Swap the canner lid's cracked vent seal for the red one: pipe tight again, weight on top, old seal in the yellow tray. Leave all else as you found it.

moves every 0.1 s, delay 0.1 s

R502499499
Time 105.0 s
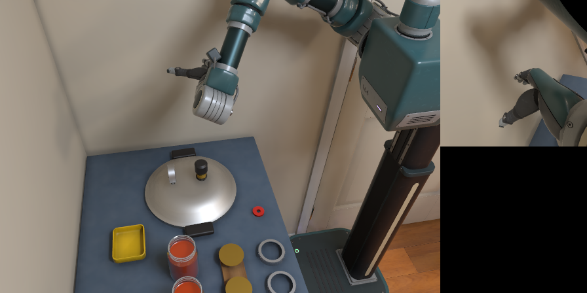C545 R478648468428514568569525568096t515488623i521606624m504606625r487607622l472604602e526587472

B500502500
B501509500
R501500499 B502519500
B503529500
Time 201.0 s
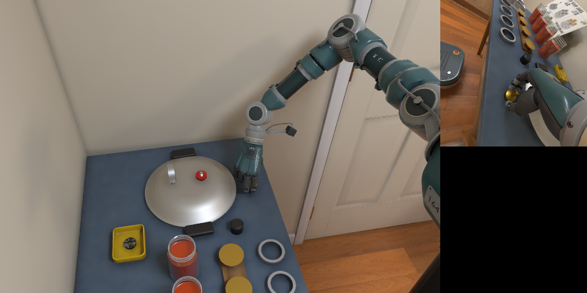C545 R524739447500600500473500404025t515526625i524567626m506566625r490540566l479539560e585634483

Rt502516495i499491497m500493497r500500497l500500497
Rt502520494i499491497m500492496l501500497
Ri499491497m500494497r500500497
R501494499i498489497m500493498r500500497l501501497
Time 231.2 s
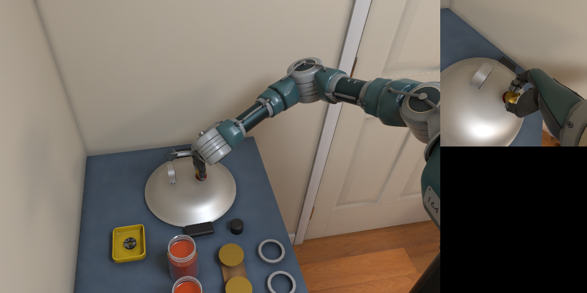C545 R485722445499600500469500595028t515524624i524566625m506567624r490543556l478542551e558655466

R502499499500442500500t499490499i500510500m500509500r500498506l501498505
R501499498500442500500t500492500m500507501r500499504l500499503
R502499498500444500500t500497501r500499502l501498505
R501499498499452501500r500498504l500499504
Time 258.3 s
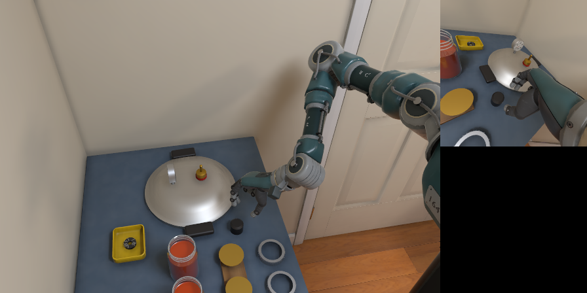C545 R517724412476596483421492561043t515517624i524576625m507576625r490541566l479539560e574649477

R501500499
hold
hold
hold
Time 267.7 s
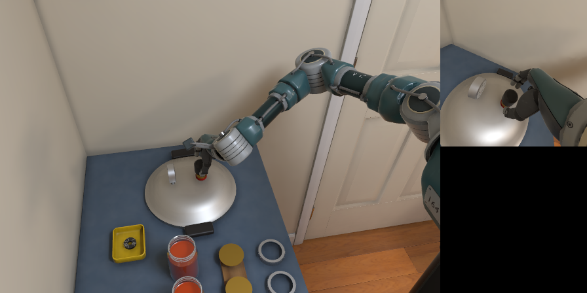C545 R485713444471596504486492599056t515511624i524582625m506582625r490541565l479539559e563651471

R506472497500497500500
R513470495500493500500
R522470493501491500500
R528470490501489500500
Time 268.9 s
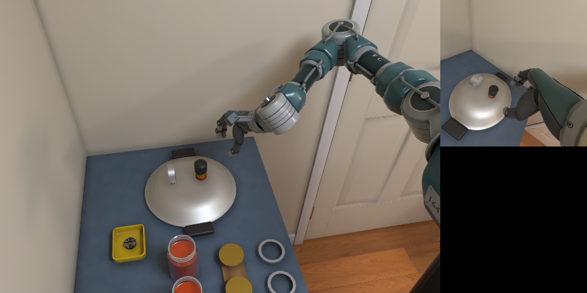C545 R503687438471596497462491592056t515511624i524582625m506582625r490540566l479539559e577636481

hold
hold
hold
hold
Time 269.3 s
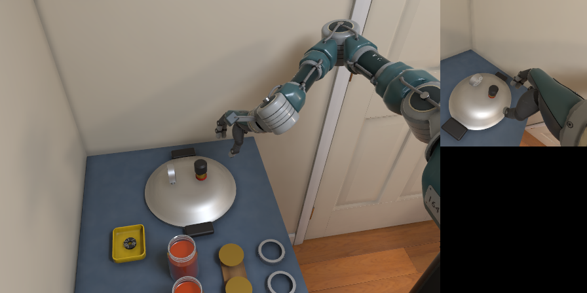C545 R503687438471596497462491592056t515511624i524582625m506582625r490540566l479539559e577636481

hold
hold
hold
hold
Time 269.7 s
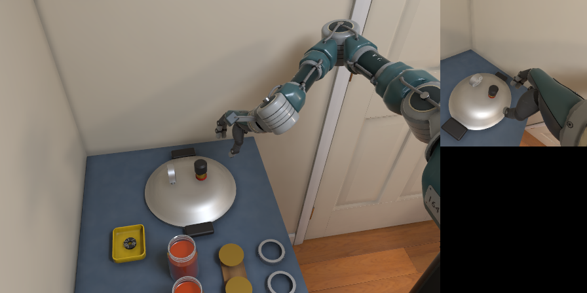C545 R503687438471596497462491592056t515511624i524582625m506582625r490540566l479539559e577636481

done
